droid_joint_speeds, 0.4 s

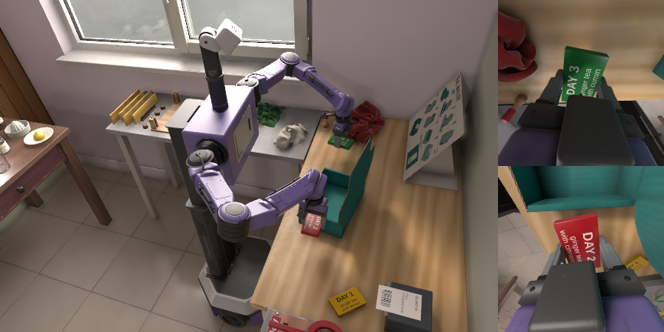R joints 98 53 71 117 -64 -93 6, 438 -185 119, 0 -1 -100, 100 -8 0, 63. L joints 93 73 72 108 -67 -90 46, 462 350 88, 0 0 -100, -27 -96 0, 63. Torso joints 822. Base. Camera 611 -1069 1219, -31 68 -66, 94 32 -11

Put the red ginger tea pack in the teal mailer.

[0.01, -0.75, 0.04, -0.44, 0.14, 0.08, 0.40, 0.37, 0.02, -0.11, 0.03, -0.12, 0.08, -0.06, -0.71, 0.37, -0.001, 0.000, 0.000, 0.000]
